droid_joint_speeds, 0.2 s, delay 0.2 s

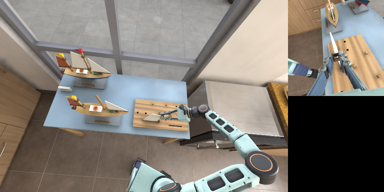R joints 45 65 55 104 -6 52 70, 434 156 171, -29 71 -65, 93 38 1, 18. Torso joints 441. Base. Camera 102 232 1076, 41 12 -91, 45 -89 8

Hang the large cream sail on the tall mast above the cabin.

[0.00, -0.25, 0.21, 0.06, 0.16, 0.08, 0.18, 1.00, 0.002, 0.000, 0.000, 0.00]
